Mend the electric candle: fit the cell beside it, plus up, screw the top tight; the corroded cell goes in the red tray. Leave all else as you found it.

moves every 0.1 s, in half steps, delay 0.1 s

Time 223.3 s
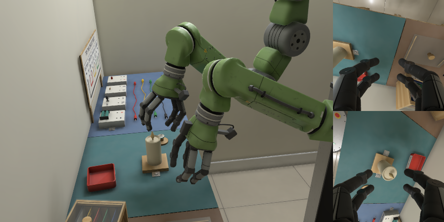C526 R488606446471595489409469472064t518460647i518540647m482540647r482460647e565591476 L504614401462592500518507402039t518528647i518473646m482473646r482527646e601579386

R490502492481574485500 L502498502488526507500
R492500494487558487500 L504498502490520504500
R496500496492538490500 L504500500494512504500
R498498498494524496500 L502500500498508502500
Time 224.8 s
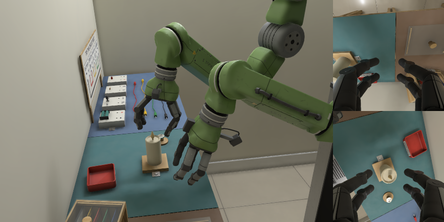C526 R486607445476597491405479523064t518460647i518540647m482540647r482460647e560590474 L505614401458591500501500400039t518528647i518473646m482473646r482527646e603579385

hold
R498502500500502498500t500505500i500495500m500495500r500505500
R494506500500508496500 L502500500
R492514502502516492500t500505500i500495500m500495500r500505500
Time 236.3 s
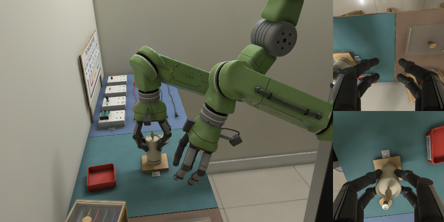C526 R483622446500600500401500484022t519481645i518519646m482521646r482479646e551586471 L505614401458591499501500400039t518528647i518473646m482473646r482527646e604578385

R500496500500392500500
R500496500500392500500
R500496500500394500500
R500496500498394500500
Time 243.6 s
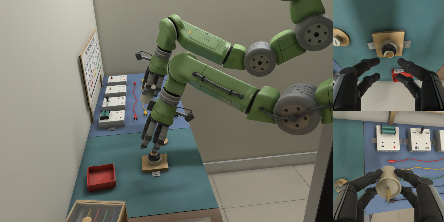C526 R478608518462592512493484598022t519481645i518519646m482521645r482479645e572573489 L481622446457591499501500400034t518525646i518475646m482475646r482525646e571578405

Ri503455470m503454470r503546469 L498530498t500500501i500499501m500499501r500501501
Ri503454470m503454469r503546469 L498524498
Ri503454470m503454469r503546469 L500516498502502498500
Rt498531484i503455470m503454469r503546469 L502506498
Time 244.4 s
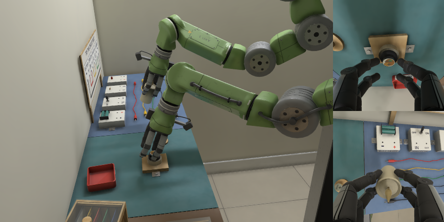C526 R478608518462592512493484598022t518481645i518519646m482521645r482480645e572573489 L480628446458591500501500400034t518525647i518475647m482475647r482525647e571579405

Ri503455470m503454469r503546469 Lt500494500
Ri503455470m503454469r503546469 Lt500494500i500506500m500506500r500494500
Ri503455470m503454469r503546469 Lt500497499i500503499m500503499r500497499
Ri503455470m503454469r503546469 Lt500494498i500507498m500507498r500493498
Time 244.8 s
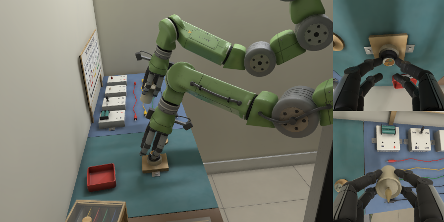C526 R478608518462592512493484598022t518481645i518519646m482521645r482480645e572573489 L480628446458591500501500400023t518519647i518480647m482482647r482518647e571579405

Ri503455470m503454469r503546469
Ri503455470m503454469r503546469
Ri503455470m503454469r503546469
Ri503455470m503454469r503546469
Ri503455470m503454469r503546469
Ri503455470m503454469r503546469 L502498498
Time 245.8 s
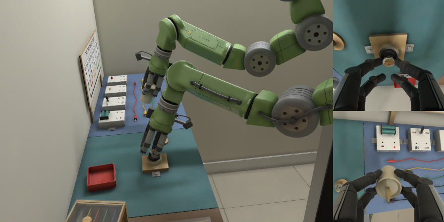C526 R478608518462592512493484598022t518481645i518519646m482521645r482480645e572573489 L480626446458591500501500400021t518518647i518481647m482487645r482513645e570578405

Ri503455470m503454469r503546469 L453470474500492502500
Ri503455470m503454469r503546469 L432484463500488502500e450474506
Ri503455470m503454469r503546469 L418496455500486502500
Ri503455470m503454469r503546469e500508500 L416502454500486502500
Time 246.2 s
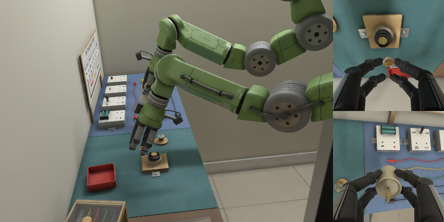C526 R478607518462592512493484598022t518481645i518519646m482521645r482480645e572573489 L468621440457590497508500400021t518518647i518481647m482487645r482513645e561573406

Ri503455470m503454469r503546469 L418506455500486502500
Ri503455470m503454469r503546469 L420506457500488504500t500495499i500507498m500501500r500499500
Ri503455470m503454469r503546469 L432508461500490504500t500494498i500509497m500503499r500497499
Ri503455470m503454469r503546469 L447510468500492504500t500493498i500510497
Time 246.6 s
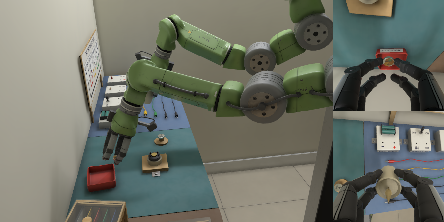C526 R478608518462592512493484598022t518481645i518519646m482521645r482480645e572574489 L450623431457590493517500401020t518518647i518481647m482487645r482512645e548568406

Ri503455470m503454469r503546469 L467512479500494504500m500503499r500497499
Rt499530484i503455470m503454469r503546469 L488514491500496502500
Ri503455470m503454469r503546469 Lt500494498i500509497m500501500r500499500
Ri503455470m503454469r503546469 L502500500t500496499i500506498m500497501r500503501
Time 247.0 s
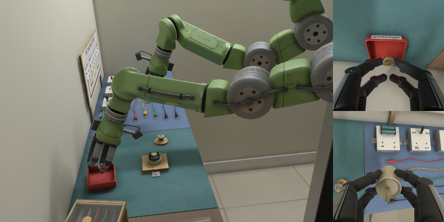C526 R478608518462592512493484598022t519481645i518519646m482521645r482479645e572574489 L444626427456589491521500402020t518517647i518482647m482490644r482510644e544566406

Ri503455470m503454469r503546469 Lm500497501r500503501
Ri503455470m503454469r503546469
Ri503455470m503454469r503546469 L502502498
Ri503455470m503454469r503546469 L500518498
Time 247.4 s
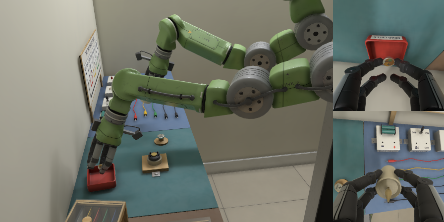C526 R478608518462592512493484598022t519481645i518519646m482521645r482479645e572574489 L444626427456589491521500402021t518518647i518482647m482488645r482512645e544566406

Ri503455470m503454469r503546469 L498538500
Ri503455470m503454469r503546469 L496542500500500502500
Ri503455470m503454469r503546469 L498534500i500505499
Ri503455470m503454469r503546469 L500518500t500498500i500502500
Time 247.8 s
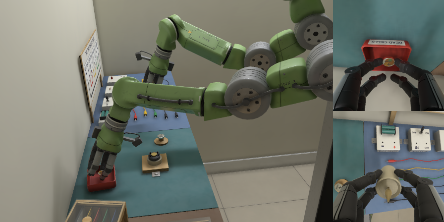C526 R478608518462592512493484598022t519481645i518519646m482521645r482479645e572574489 L442633427456589491521500402021t518518647i518482647m482488645r482512645e543567407

Ri503455470m503454469r503546469 L502506500500500500500t500501500i500499500
Ri503455470m503454469r503546469 Lt500502500m500498500r500502500
Ri504455470m503454469r503546469 Lt500502499i500498499m500497500r500503500
Ri504455470m503454469r503546469 Lt500503500i500498500m500497500r500503500
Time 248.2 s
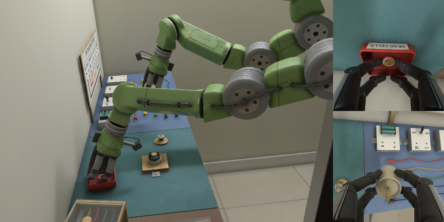C526 R478608518462592512493484598022t519481645i518519646m482521645r482479645e572574489 L442635428456589491521500402024t518520647i518480647m482487645r482513645e542567407

Ri504455470m503454469r503546469 Lt500502500i500498500
Rt498530485i504455471m503454469r503546469 Lt500501500i500499500m500497500r500503500
Ri504455471m504454469r504546469
Ri504455471m504454469r504546469 Lm500498501r500502501
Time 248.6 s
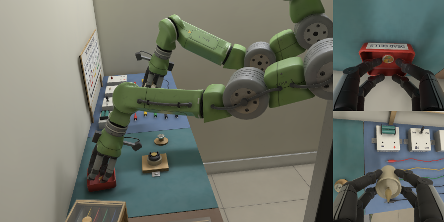C526 R478608518462592512493484598022t518481645i518519646m482521645r482479645e572574489 L442635428456589491521500402026t518521647i518479647m482482646r482518646e542567407

Ri504455470m504454469r504546469 Lt500499500i500501500m500498501r500502501
Ri504455470m504454469r504546469 Lm500497501r500503501
Ri504455471m504454469r504546469
Ri504455471m504454469r504546469
Ri504455471m504454469r504546469 L502490498
Ri504455471m504454469r504546469 L504480498t500502500i500498500m500497501r500503501
Ri504455471m504454469r504546469 L506462500t500506500i500494500m500493501r500507501
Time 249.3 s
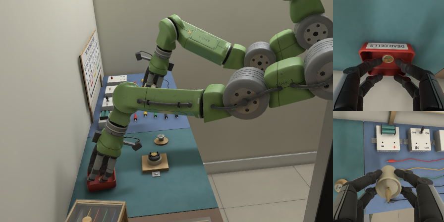C526 R478608518462592512493484598022t518481645i518519646m482521645r482479645e572574489 L442634428456589491521500402025t518521647i518479647m482480646r482520646e542567407

Ri504455471m504454469r504546469 L508446506i500494500
Ri504455471m504454469r504546469 L525442527500504500500
Ri504455471m504454469r504546469 L546452550500508500500
Ri504455471m504454469r504546469 L559470570500516498500
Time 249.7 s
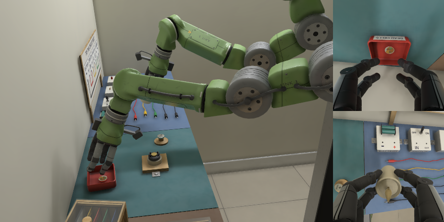C526 R478608518462592512493484598022t518481645i518519646m482521645r482479645e572574489 L446623432455589492519500402037t518526647i518474647m482474647r482526647e547567408

Ri504455471m504454469r504546469 L565488577498522498500
Ri504455471m504454469r504546469 L569498579498526498500
Ri504455471m504454469r504546469 L569500579500526498500
R502498498500500502500i504455471m504454469r504546469 L569498579502526498500
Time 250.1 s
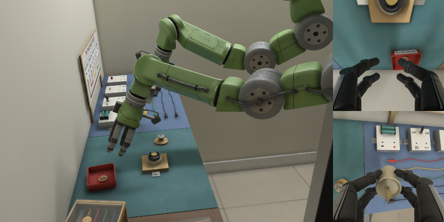C526 R478608518462592512493484598022t518481645i518519646m482521645r482479645e572573489 L460621449455589498503499400037t518526647i518473647m482474647r482526647e556571412

Ri504455471m504454469r504546469e502504500 L569498579500526498500e533502515
Ri504455471m504454469r504546469 L567498579500528498500
Ri504455471m504454469r504546469 L565498577500526498500
Ri504455471m504454469r504546469 L561502569502524498500
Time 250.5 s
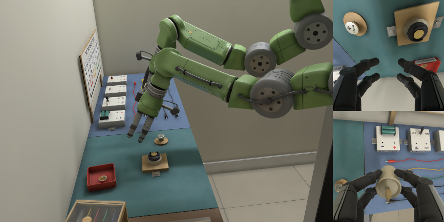C526 R478608518461591512493484598022t518481645i518519646m482521645r482479645e573574489 L474621466457590506483499401037t518526647i518473647m482473647r482526647e563572415

Ri504455471m504454469r504546469 L553504560502520498500
Ri504455471m504454469r504546469 L540512544500516498500
Ri504455471m504454469r504546469 L527518529500514498500
Ri504455471m504454469r504546469 L517520513
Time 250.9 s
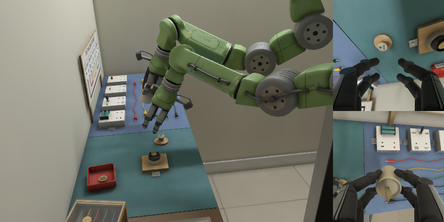C526 R478608518461591512493484598022t518481645i518519646m482521645r482479645e573574489 L484623478459590512470499405037t518526647i518473647m482473647r482526647e566573418

Ri504455471m504454469r504546469 L508516504502506500500
Ri504455471m504454469r504546469 L502510498
Ri504455471m504454469r504546469
Ri504455471m504454469r504546469 L502498498
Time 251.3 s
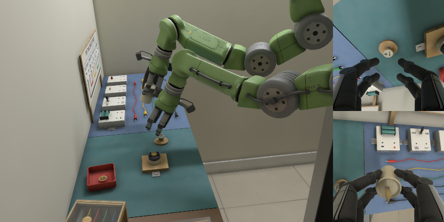C526 R478608518461591512493484598022t518481645i518519646m482521645r482479645e573574489 L485626479460590514466500406037t518526647i518473647m482473647r482526647e566574417

Ri504455471m504454469r504546469
Ri504455471m504454469r504546469 L502500500t500499500i500501500m500501500r500499500
Ri504455471m504454469r504546469 L502514500
Ri504455471m504454469r504546469 L500528502
Ri504455471m504454469r504546469 L500532502i500501500
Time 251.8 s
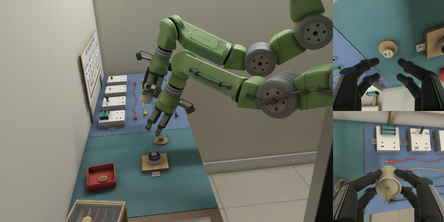C526 R478608518461591512493484598022t518481645i518519646m482521645r482479645e573574489 L485628480460591514466500406036t518526647i518474647m482474647r482526647e566574418

Ri504455471m504454469r504546469 L500524502500500500500
Ri504455471m504454469r504546469 L502512500
Ri504455471m504454469r504546469
Ri504455471m504454469r504546469 L502498498500500500500
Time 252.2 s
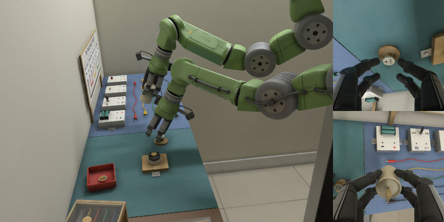C526 R478608518461591512493484598022t518481645i518519646m482521645r482479645e573574489 L485633480460591514466500406035t518526647i518474647m482474647r482526647e566575418

Ri504455471m504454469r504546469 Lt500497500i500502500m500503500r500497500
Ri504455471m504454469r504546469 Lt500494500i500505500m500506500r500494500
Ri504455471m504454469r504546469 Lt500494500
Ri504455471m504454469r504546469 Lt500494500i500505500m500506500r500494500
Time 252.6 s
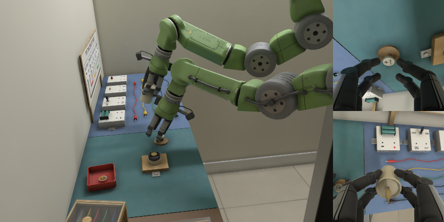C526 R478608518461591512493484598022t518481645i518519646m482521645r482479645e573574489 L485633480460591514466500406028t518521647i518477647m482478647r482522647e566575418

Ri504455471m504454469r504546469 Li500505500m500505500r500495500
Ri504455471m504454469r504546469 Lt500497499i500503499m500504499r500496499
Ri504455471m504454469r504546469 Lt500494497i500508497m500508497r500492497
Ri504455471m504454469r504546469
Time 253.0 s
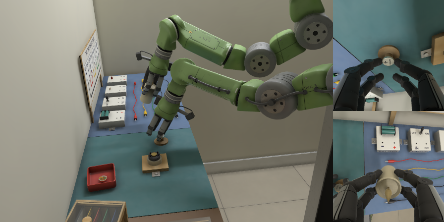C526 R478608518461591512493484598022t518481645i518519646m482521645r482479645e573574489 L485633480460591514466500406022t518518647i518480647m482484646r482516646e566575418

Ri504455471m504454469r504546469 Lt500494498i500509497m500506498r500494498
Ri504455471m504454469r504546469
Ri504455471m504454469r504546469
Ri504455471m504454469r504546469
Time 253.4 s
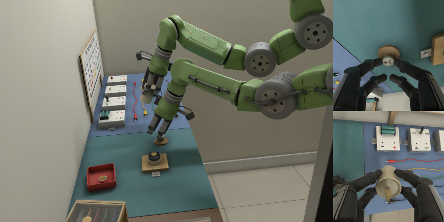C526 R478608518461591512493484598022t518481645i518519646m482521645r482479645e573574489 L485633480460591514466500406020t518517646i518481646m482491644r482509644e566575418

Ri504455471m504454469r504546469
Ri504455471m504454469r504546469
Ri504455471m504454469r504546469 L502490500
Ri504455471m504454468r504546468 L502478498
Ri504455471m504454468r504546468 L502458494500496500500
Ri504455471m504454469r504546469 L501442486500488500500
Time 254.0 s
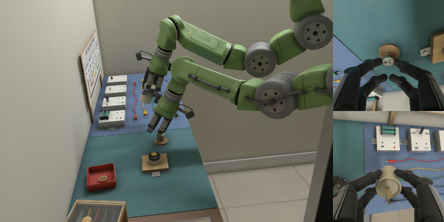C526 R478608518461591512493484598022t518481645i518519646m482521645r482480645e573574489 L485630480460591514466500406020t518517646i518481646m482491644r482509644e566574418

Ri504455471m504454469r504546469 L496436462500482500500
Ri504455471m504454469r504546469 L493448434500476500500
Ri504455471m504454469r504546469 L490466414500474500500
Ri504455471m504454469r504546469 L488482404498474500500
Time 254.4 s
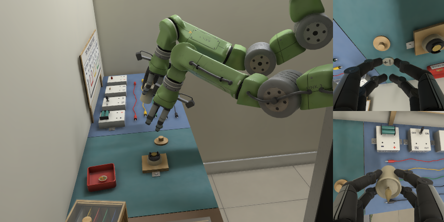C526 R478608518461591512493484598022t518481645i518519646m482521645r482480645e573574489 L483618470459591509480500402020t518517646i518481646m482491644r482509644e567573413

Ri504455471m504454469r504546469 L488492404498474500500
Ri504455471m504454469r504546469 L490498412500476500500
Ri504455471m504454469r504546469 L493508430500482500500
Ri504455471m504454469r504546469 L496518448498488500500
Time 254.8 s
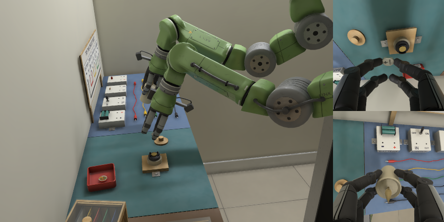C526 R478608518461591512493484598022t518481645i518519646m482521645r482480645e573574489 L481617451458591502498501400020t518517646i518481646m482491644r482509644e570576406

Ri504455471m504454469r504546469 L499520470
Ri504455471m504454469r504546469 L501518488
Ri504455470m504454468r504546468 L502510498
Ri505455470m504454468r504546468
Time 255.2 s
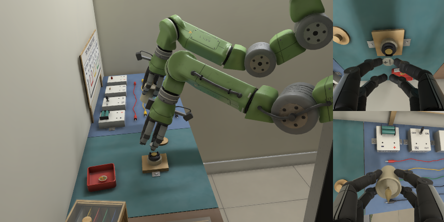C526 R478608518461591512493484598022t518481645i518519646m482521645r482480645e573574489 L480621446458591499501500400020t518517646i518481646m482491644r482509644e570577405

Ri505455471m504454468r504546468
Ri505455471m504454469r504546469
Ri505455471m504454469r504546469 L502500498
Ri505455470m504454468r504546468e498502500 L502510496502500500500e502496498
Ri505455471m504454468r504546468 L500520496
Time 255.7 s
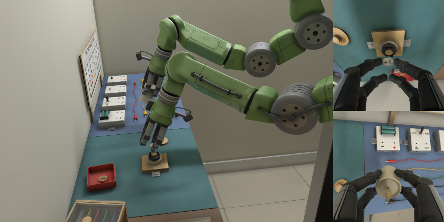C526 R478608518461591512493484598022t518481645i518519646m482521645r482479645e573574489 L480621446458591499501500400020t518517646i518481646m482491644r482509644e570577405

Ri505455471m504454468r504546468 L502522496
Ri505455471m504454469r504546468 L502518498
Ri505455471m504454469r504546468 L502514498
Ri505455470m504454468r504546468 L502510498
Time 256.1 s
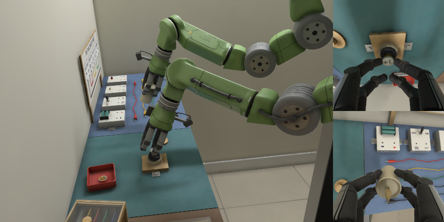C526 R478608518461591512493484598022t518481645i518519646m482521645r482480645e573574489 L480626446458591500501500400020t518517646i518481646m482491644r482509644e571578404

Ri505455471m504454468r504546468
Ri505455471m504454468r504546468 L502502500
Ri505455471m504454468r504546468
Ri505455470m504454468r504546468
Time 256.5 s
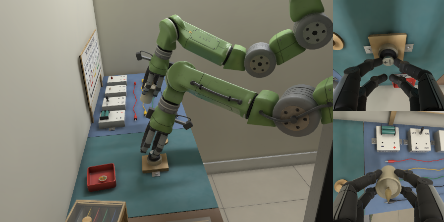C526 R478608518461591512493484598022t518481645i518519646m482521645r482480645e573574489 L480627446458591500501500400020t518517646i518481646m482491644r482509644e571578404

Ri505455470m504454468r504546468
Ri505455471m504454468r504546468
Ri505455471m504454468r504546468 Lt500495499i500507498
Ri505455471m505454469r504546468 L502500498t500498500i500503500
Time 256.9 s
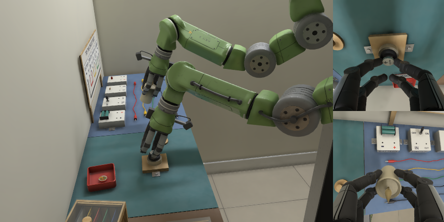C526 R478608518461591512493484598022t518481645i518519646m482521645r482480645e573574489 L480627446458591500501500400020t518517646i518481646m482491644r482509644e571578404

Ri505455471m505454469r505546468 Lt500501500i500499500
Ri505455471m505454468r505546468 Li500499500m500498500r500502500
Ri505455471m505454468r505546468 Lt500502499i500498499m500497500r500503500
Ri505455471m505454468r505546468 Lt500502499i500498499m500496500r500504500
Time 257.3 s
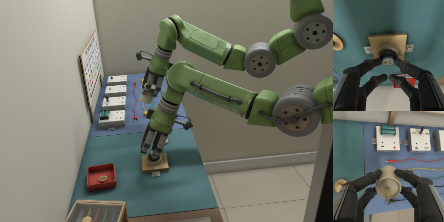C526 R478608518461591512493484598022t518481645i518519646m482521645r482480645e573574489 L480628446458591500501500400024t518519647i518479646m482489644r482511644e571578404

Ri505455471m505454469r505546468 Lt500504500i500496500m500496500r500504500
Ri505455471m505454469r505546468 Lm500493501r500508501
Ri505455471m505454468r505546468 Li500499501m500492502r500508502
Ri505455471m505454468r505546468 Lm500493502r500507502
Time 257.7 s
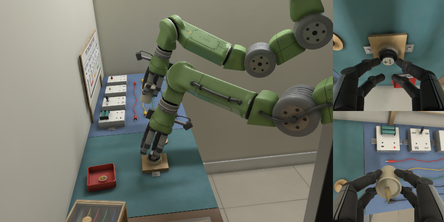C526 R478608518461591512493484598022t518481645i518519646m482521645r482480645e573574489 L480628446458591500501500400031t518522646i518476646m482483645r482518645e571578404

Ri505455471m505454468r505546468 Li500501500
Ri505455471m505454468r505546468 Li500501500m500497501r500503501
Ri505455471m505454468r505546468
Ri505455471m505454468r505546468
Ri505455471m505454468r505546468
Ri505455471m505454468r505546468 L504496498
Ri505455471m505454468r505546468 L504488498
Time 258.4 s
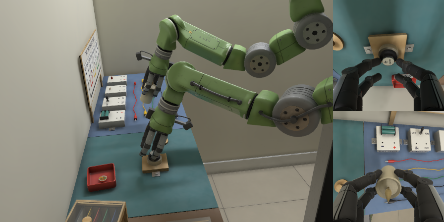C526 R478608518461591512493484598022t518481645i518519646m482521645r482480645e573574489 L480627446458591500501500400030t518523646i518477647m482478647r482523647e571578404

Ri505455471m505454468r505546468 L506476498
R504496490500498498500i505455471m505454468r505546468 L514456491
R503496480500494496500i505455471m505454468r505546468 L525440479
R504496464500488494500i505455471m505454468r505546468 L538444450
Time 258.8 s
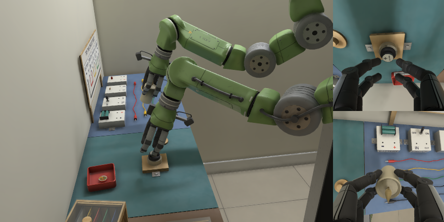C526 R478607517462592512492484598022t518481645i518519646m482521645r482480645e572574489 L482621445458591500501500400030t518523646i518477647m482478647r482523647e573577403

R506496446502484492500i505455471m505454468r505546468 L549456424
R509496424501478488500i505455471m505454468r505546468 L556472408
R508496410501472484500i505455471m505454468r505546468 L556482402
R506494404501468482500i505455471m505454468r505546468 L556486400
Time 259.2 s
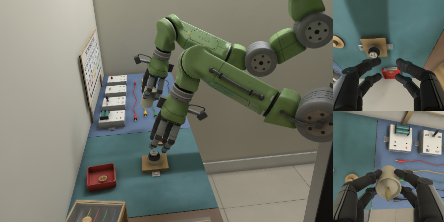C526 R479607504468594508477484596022t518481645i518519646m482521645r482480645e571572487 L492613429458591500501501400030t518523646i518477647m482478647r482523647e586578393

R506496400501468482500i505455471m505454468r505546468 L554488402
R508496398499468482500i505455471m505454468r505546468 L550490412
R510496399499468482500i505455471m505454468r505546468 L543490424498500500500
R508496400499468482500i505455471m505454468r505546468 L532492445
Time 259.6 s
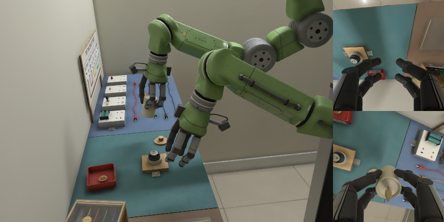C526 R481607482480598502453488587022t518481645i518519646m482521645r482480645e566567483 L502610410458591501501501400030t518523646i518477647m482478647r482523647e600579386

R508496400501468482500i505455471m505454468r505546468 L521496465
R506496400501468482500i505455471m505454468r505546468 L511498484
R506500402499470482500i505455471m505454468r505546468
R506506412499474484500i505455471m505454468r505546468 L502500500
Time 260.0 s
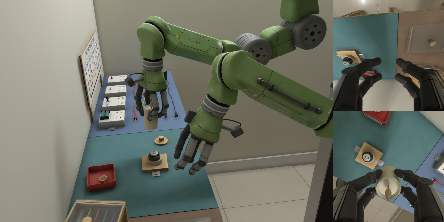C526 R482606461493600501433495574022t518481645i518519646m482521645r482480645e558562477 L506609403457591500501500400030t518523646i518477647m482478647r482523647e603578385

R507512428499478488500i505455471m505454468r505546468
R506520450i505455471m505454468r505546468
R507526470498496498500i505455471m505454468r505546468
R505524486i505455471m505454468r505546468
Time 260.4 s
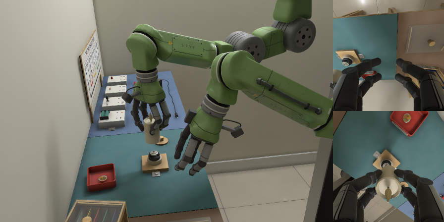C526 R483610447500600501424500565022t518481645i518519646m482521645r482480645e554562472 L506609403458591500501500400030t518523646i518477647m482478647r482523647e603578385

R502516496i505455471m505454468r505546468
R500508500i505455471m505454468r505546468
R500502502i505455471m505454468r505546468
Ri505455471m505454468r505546468
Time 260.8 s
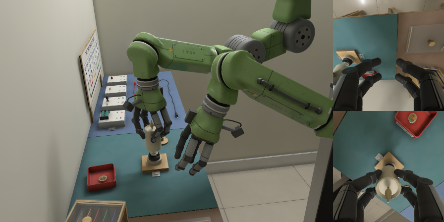C526 R483613445500600500424500564022t518481645i518519646m482521645r482480645e554563472 L506609403458591500501500400030t518523646i518477647m482478647r482523647e603578385

Ri505455471m505454468r505546468
Ri505455471m505454468r505546468
Ri505455471m505454468r505546468
Ri505455471m505454468r505546468
R502500504i505455471m505454468r505546468 L502500502
Ri505455471m505454468r505546468
